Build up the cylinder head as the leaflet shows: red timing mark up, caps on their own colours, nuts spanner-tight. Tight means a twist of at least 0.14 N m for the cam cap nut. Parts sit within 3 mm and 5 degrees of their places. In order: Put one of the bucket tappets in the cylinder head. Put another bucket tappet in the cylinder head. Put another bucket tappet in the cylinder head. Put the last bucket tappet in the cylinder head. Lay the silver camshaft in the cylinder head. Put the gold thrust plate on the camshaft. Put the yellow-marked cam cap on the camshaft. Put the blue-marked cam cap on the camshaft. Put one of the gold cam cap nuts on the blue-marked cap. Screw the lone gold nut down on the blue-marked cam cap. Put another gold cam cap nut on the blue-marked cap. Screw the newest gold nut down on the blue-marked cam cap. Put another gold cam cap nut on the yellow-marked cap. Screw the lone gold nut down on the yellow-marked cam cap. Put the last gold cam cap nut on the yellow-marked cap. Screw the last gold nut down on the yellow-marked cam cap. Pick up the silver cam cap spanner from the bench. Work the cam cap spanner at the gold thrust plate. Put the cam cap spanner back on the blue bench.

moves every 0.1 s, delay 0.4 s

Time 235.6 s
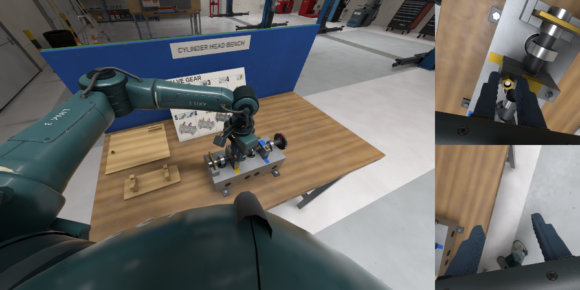C549 R618549300520595524577500436059e635539231 L515605327501600499448501586021e441542323 E510549

L500500500500442500500
L500500500500440500500
L500501500500440501500
L500500500499439501500
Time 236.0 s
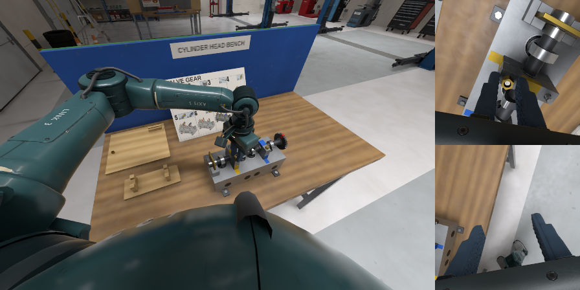C549 R618549300520595524577500436059e635539231 L515604328500600500437501577021e441542323 E510549

L500500500499439500500
L499500500500440500500
L500500500500440501500
L500500500500440501500
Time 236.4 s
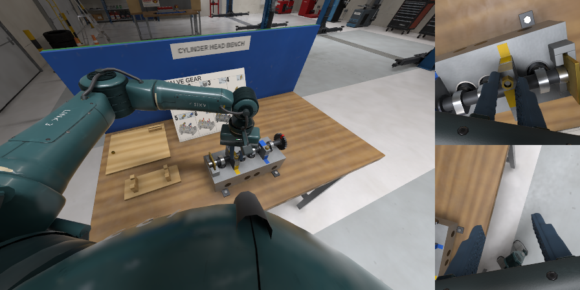C549 R618549300520595524577500436059e636539231 L516605328500600500400500504021e441543323 E510549

L500500500500440500500
L500500500500439500500
L500500500500439500500e499499500
L500500500500439501500
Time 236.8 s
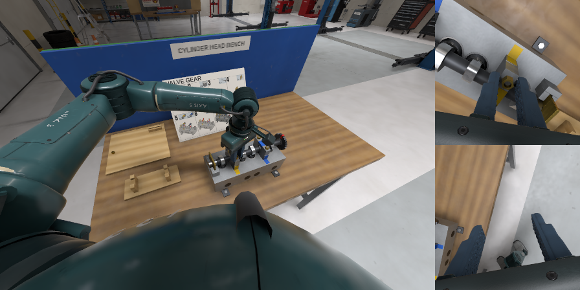C549 R618549300520595524577500436059e635539231 L515605328500600500441500419021e442544323 E510549

L500500499500440501500
L500500500500440500500
L500500500500440500500
L500500500499440500500
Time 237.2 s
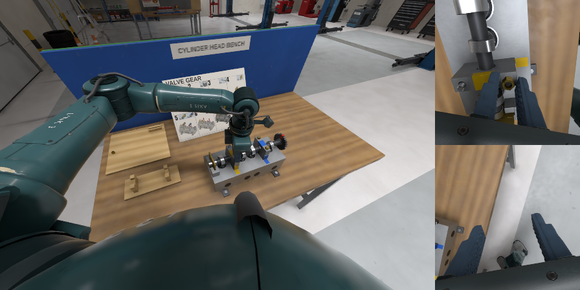C549 R618549300520595524577500436059e636539231 L515605328500600500514500401021e441545323 E510549

L500500500499440500500
L500500500500440501500
L500500500500439501500
L500500500500440501500
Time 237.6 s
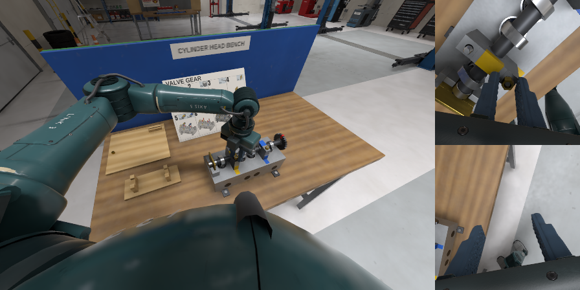C549 R618549300520595524577500436059e635539231 L515605328500600500585501447021e441546323 E510549

L500500500499439500500
L500500500499443500500
L500500500500464500500
L500500500500486501500
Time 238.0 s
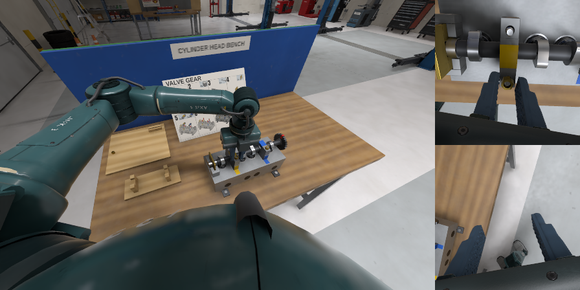C549 R618549300520595524577500436059e635539231 L516605328500600500595500531021e441547322 E510549

hold
L500500500500500500500
hold
L500500500500500500479
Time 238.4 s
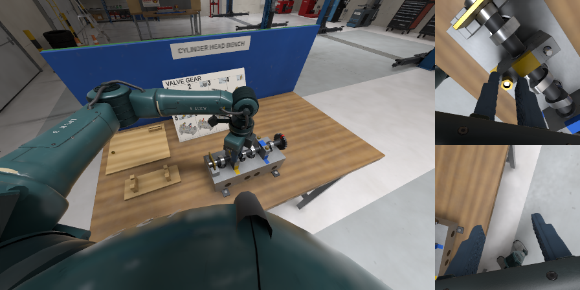C549 R618549300520595524577500436059e635539231 L515605328500600500550500587021e441549322 E510549

hold
hold
hold
L500500500500504500500
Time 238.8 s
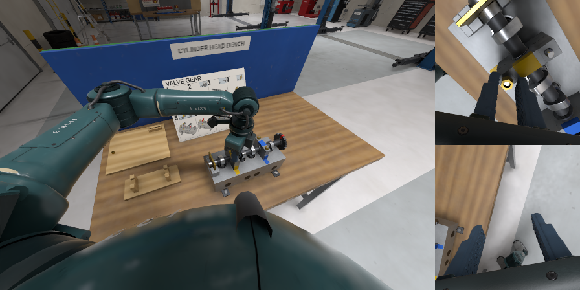C549 R618549300520595524577500436059e635539231 L515605328500600500548500588021e441549322 E510549

L500500500500524500500
L500500500500547499500
L500500500500558499500
L500500500501560499500
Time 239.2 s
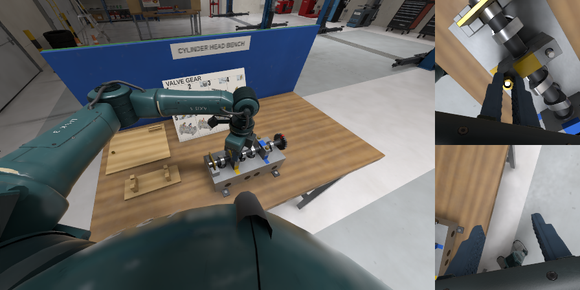C549 R618549300520595524577500436059e635539231 L515605328500600499548501588012e441549322 E510549

L500500500501561499500
L500500500500560499500
L500500500500560499500e501492501
L500500500500560499500
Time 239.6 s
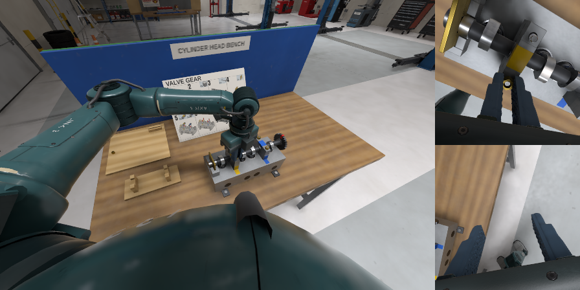C549 R618549300520595524577500436059e635539231 L515605327500600499587501550012e441548322 E510549

L500500500500561499500
L500500500500561499500
L500500500500560499500
L500500500500560499500
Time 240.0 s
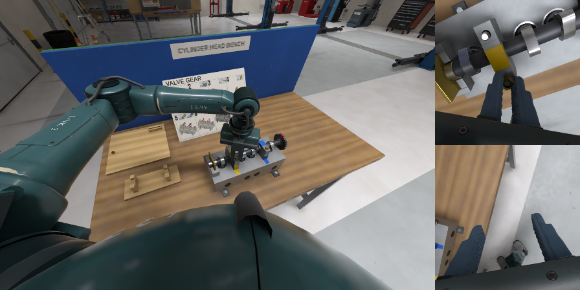C549 R618549300520595524577500436059e635539231 L515605328499600500594501466012e441546323 E510549

L500500500500561499500
L500501500500560499500
L500501500500560499500
L500501500500561499500
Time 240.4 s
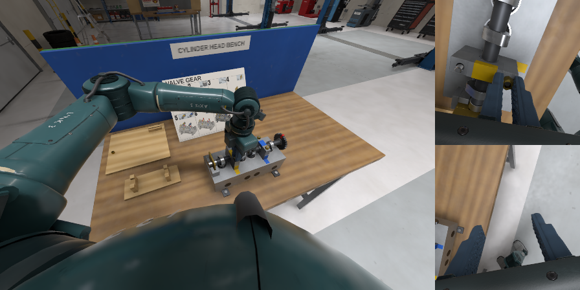C549 R618549300520595524577500436059e635539231 L515605327499600500535500406012e442544323 E510549

L500501500500561499500
L500501500500561499500
L500501500500561499500
L500501500500561499500
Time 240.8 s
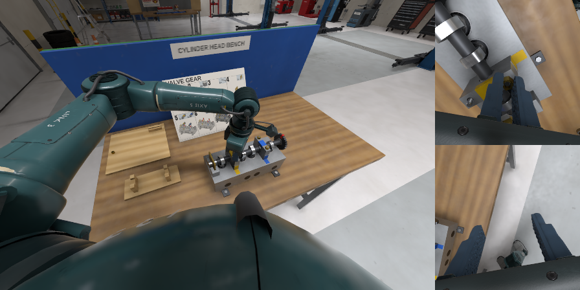C549 R618549300520595524577500436059e635539231 L515605327499600500451500413012e442544323 E510549

L500501500500560499500
L500501500500560499500
L500501500500561499500
L500501500500557499500
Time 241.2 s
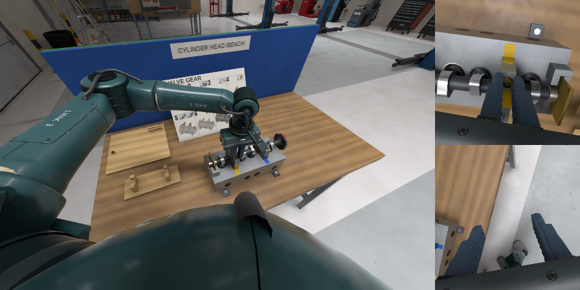C549 R618549300520595524577500436059e635539231 L515605327500600500402500483012e441543323 E510549

L501500500500536499500
L501500500500514500500
hold
hold
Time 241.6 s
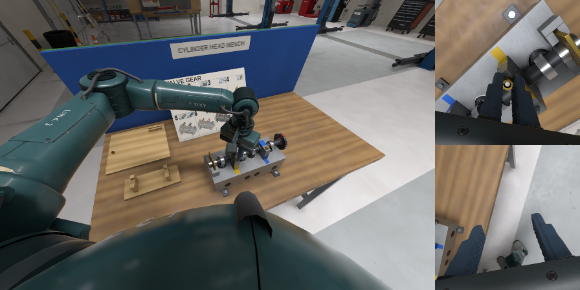C549 R618549300520595524577500436059e635539231 L515605327500600500423500564012e441543323 E510549

L500500500500500499510
L500500500500500499509
L500500500500500500500
hold
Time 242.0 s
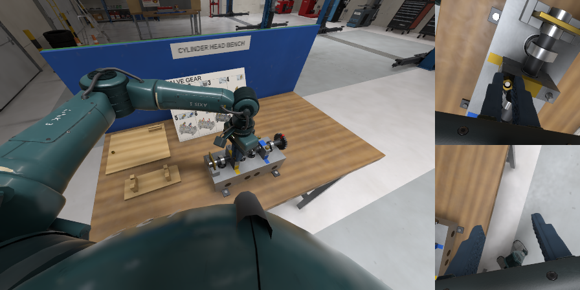C549 R618549300520595524577500436059e636539231 L515605327500600500448500585012e442542323 E510549

L500500500500496500500e500497500
L500500501500476500500e500498500
L500500500500454500500
L500501500500442501500
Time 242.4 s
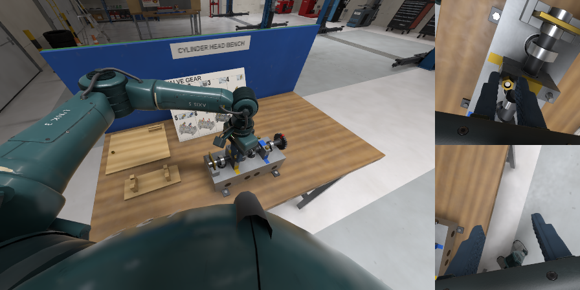C549 R618549300520595524577500436059e635539231 L515605327501600500448501585021e441543323 E510549

L500500500500439501500
L500500500499439500500
L500500500499439500500
L500500500500440500500
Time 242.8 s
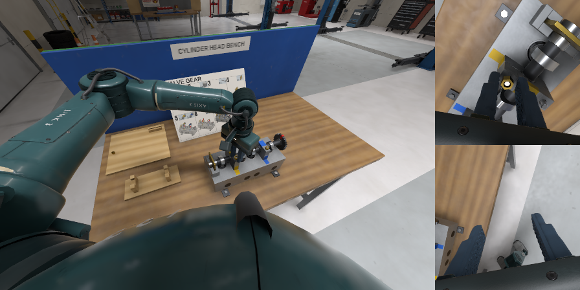C549 R618550300520595524577500436059e635539230 L515606328501600500423501564021e441543323 E510549

L500500500500440501500e500500500
L500500500500440501500
L500500500500440500500
L500500500500439500500
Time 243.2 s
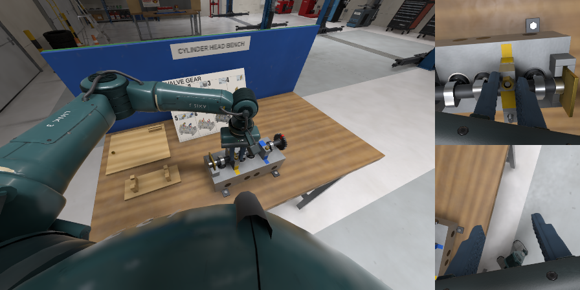C549 R618549300520595524577500436059e635539230 L515606328500600500402500481021e441544323 E510549

L500500500500439500500
L500500500500439500500
L500500500499440500500
L500500500499440501500e501501500
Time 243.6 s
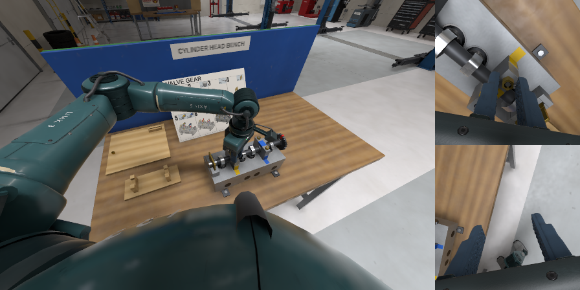C549 R618549300520595524577500436059e635539230 L515606327500600501451500413021e441544323 E510549

L500500500499440501500
L500500500500440501500
L500500500500439501500
L500500500500439500500
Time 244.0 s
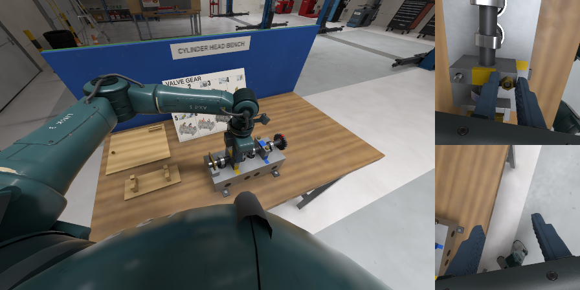C549 R618549300520595524577500436059e635539230 L515606328500600500535500406021e441546323 E510549

L500500500500439500500
L500500500500440501500
L500500500500440501500
L500500500500440500500
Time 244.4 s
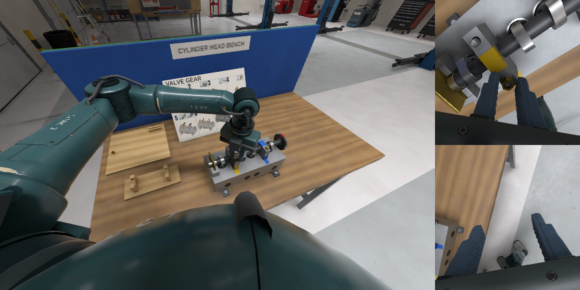C549 R618549300520595524577500436059e635539231 L515605328499600500594501466021e442547322 E510549

L500500500499443500500e499501500
L500500500499463500500
hold
L500500499500498500500
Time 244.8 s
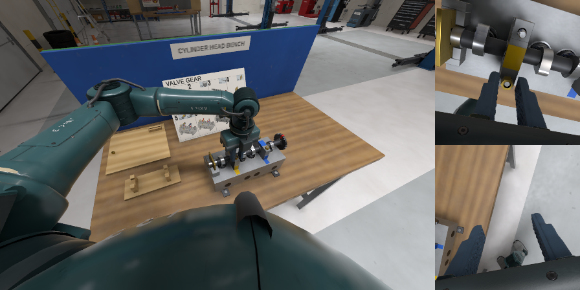C549 R618549300520595524577500436059e635539231 L515605328500600500586500550021e441548322 E510549

hold
L500500500
L500500500500500500479
hold
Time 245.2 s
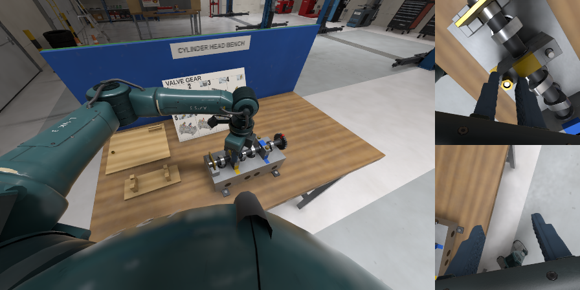C549 R618549300520595524577500436059e635539231 L515605328500600499548500588021e441548322 E510549

L500500500
hold
L500500500500504500500
L500500500500524500500
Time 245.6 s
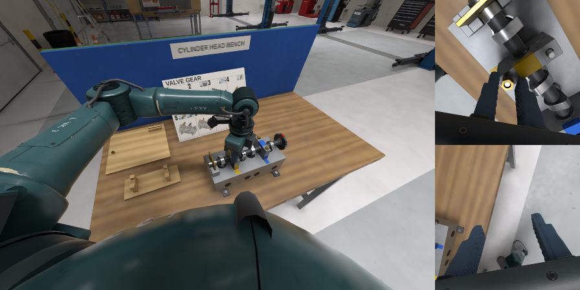C549 R618549300520595524577500436059e635539231 L515605327500600499548500588017e441548322 E510549

L500500500500547500500
L500500500501558500500
L500500500501560499500
L500500500501560499500
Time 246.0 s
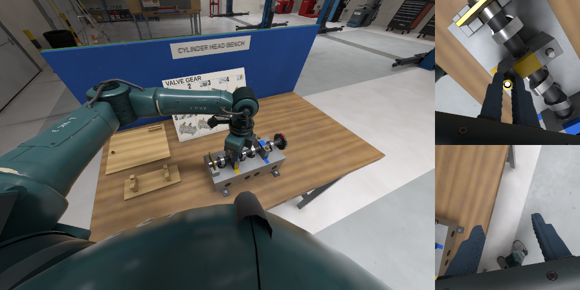C549 R618549300520595524577500436059e635539231 L515605327500600499549500587012e441548322 E510549

L500500500500561499500
L500500500500560499500
L500500500500561499500
L500500500501560499500
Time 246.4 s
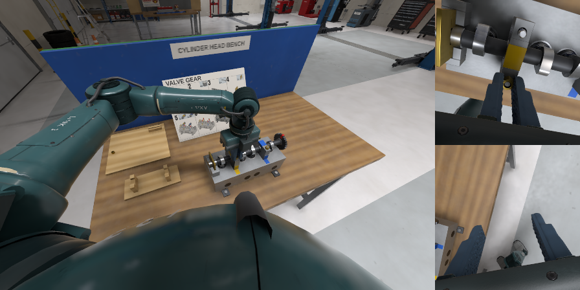C549 R618549300520595524577500436059e635539231 L515605327500600500595501530012e441547322 E510549

L500500500501560499500
L500500500500560499500
L500500500500561499500
L500500500500561499500
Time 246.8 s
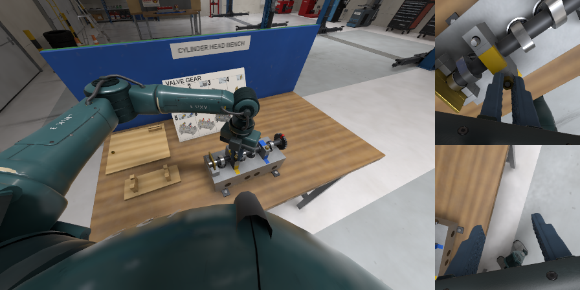C549 R618549300520595524577500436059e635539231 L515605327499600500584501446012e441546323 E510549

L500500500500560499500
L501500500500560499500
L501500500500560499500e499495500
Re500499499 L501500500500561499500
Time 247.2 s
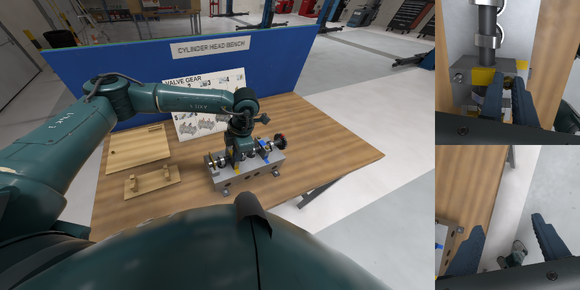C549 R618549300520595524577500436059e635539231 L515605327500600500513501401012e441545323 E510549

L500500500501560499500
L500500500501560499500
L500500500500560499500
L500500500500561500500
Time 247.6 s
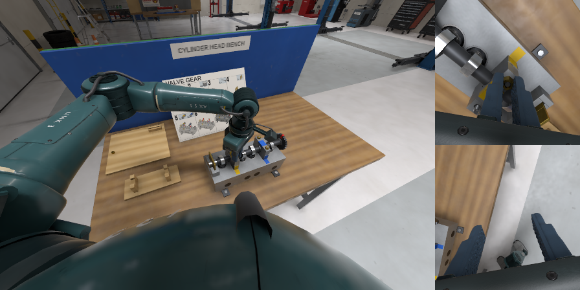C549 R618550300520595524577500436059e636539230 L515606327500600500425500434012e441544323 E510549

L500500500500561499500
L500500500500561499500
L500500500500557499500
L500500500500536499500
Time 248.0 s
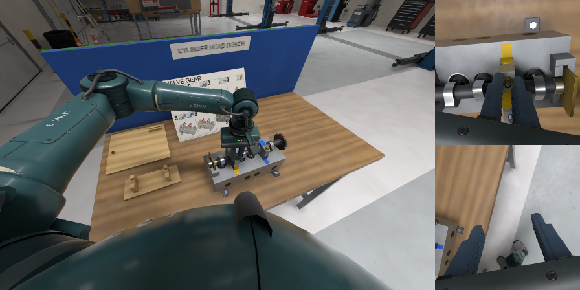C549 R618549300520595524577500436059e635539231 L515606327500600500400500504012e441543323 E510549

L500500500500514500500
hold
hold
L500500500500500500510
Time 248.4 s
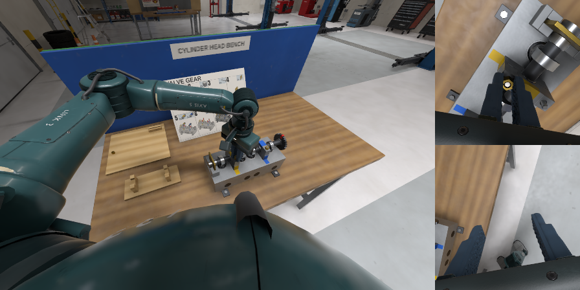C549 R618549300520595524577500436059e635539231 L515606327500600499444501583012e441543323 E510549

L500500500500500500509
hold
hold
L500500500500496500500
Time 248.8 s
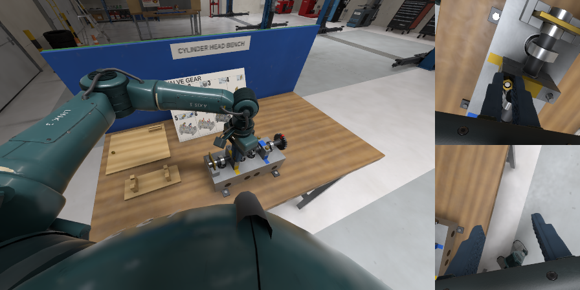C549 R618549300520595524577500436059e635539231 L515606327500600499448500585013e441543323 E510549

L500500500500476500500
L500500500500454500500
L500500500500442500500e500499500
L500500500500439500500
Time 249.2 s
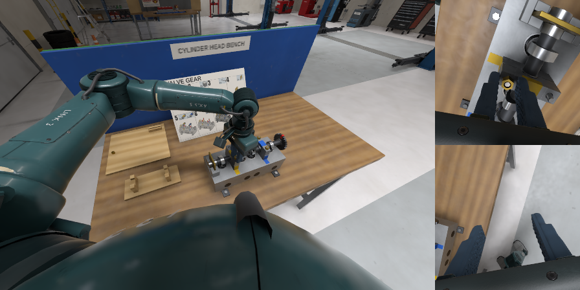C549 R618549300520595524577500436059e635539231 L515606327500600499448500585021e441543323 E510549

L500500500500439501500
L500501500499439501500
L500500500499440500500
L500500500500439500500
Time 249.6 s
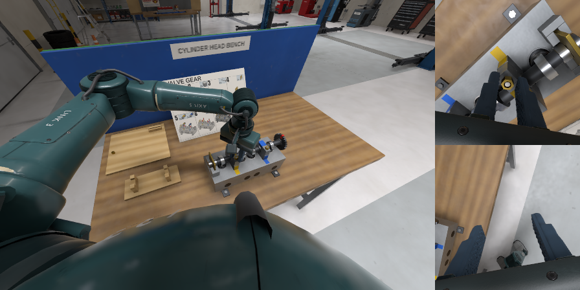C549 R618549300520595524577500436059e635539230 L515606327501600500411500546021e441543323 E510549

L500500500500439500500
L500500500500439501500
L500500500500440501500
L500500500500440500500e500500500
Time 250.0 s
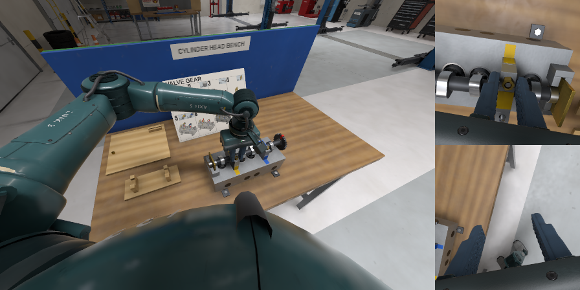C549 R618550300520595524577500436059e635539230 L515606327500600500408500461021e441544323 E510549

L500500500500440500500
L500500500500439500500
L500500500499440500500
L500500500499440500500
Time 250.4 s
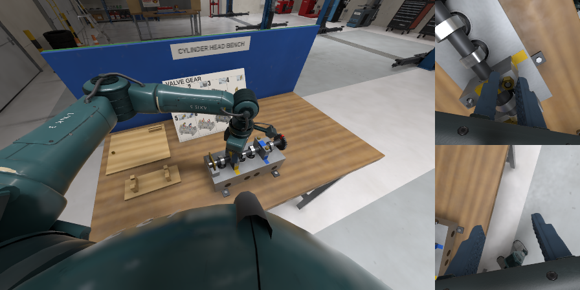C549 R618550300520595524577500436059e635539230 L515606328500600501471500404021e441545323 E510549

L500500500500440501500
L500500500500439501500
L500500500500439501500
L500500500499439500500
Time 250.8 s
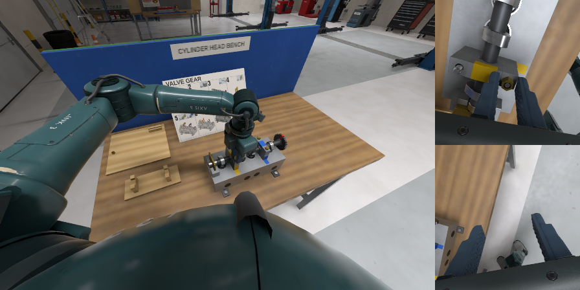C549 R618550300520595524577500436059e635539230 L515606327500600500554500416021e441546323 E510549

L500500500499440500500e500502500
L500500500500440501500
L500500500500440501500
L500500499500443501500
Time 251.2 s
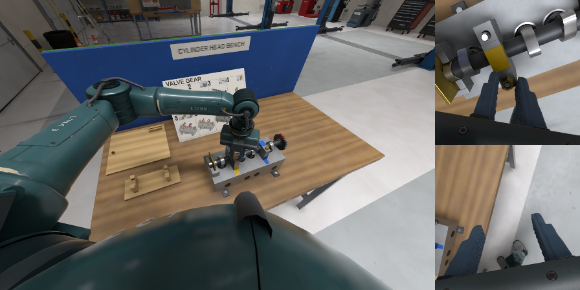C549 R618550300520595524577500436059e635539230 L515606328499600500599501488021e441548322 E510549

L499500500500463500500
L500500500500486500500
hold
hold
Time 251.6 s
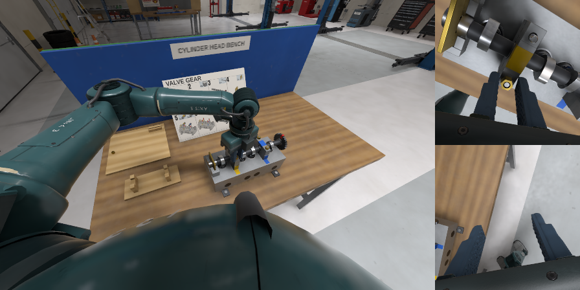C549 R618549300520595524577500436059e635539231 L516606328500600500573500568021e441548322 E510549

L500500500500500500479
hold
hold
hold
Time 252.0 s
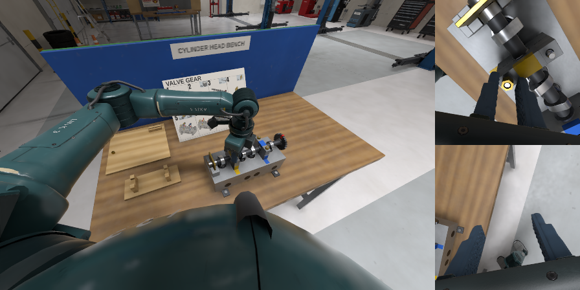C549 R618549300520595524577500436059e635539231 L515606328500600500548500588021e441549322 E510549

hold
hold
L500500500500513500500
L500500500500536500500
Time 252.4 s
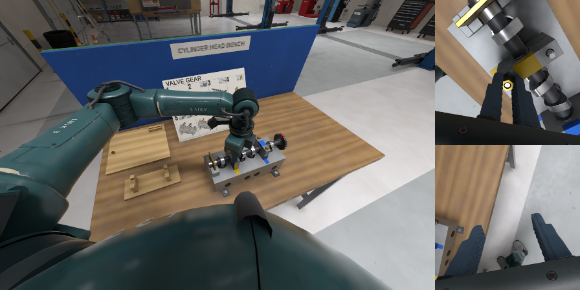C549 R618549300520595524577500436059e635539231 L515606327500600500548500588012e441549322 E510549

L500500500500554499500
L500500500500559499500
L500500500500561499500
L500500500500561500500
L500500500501560500500
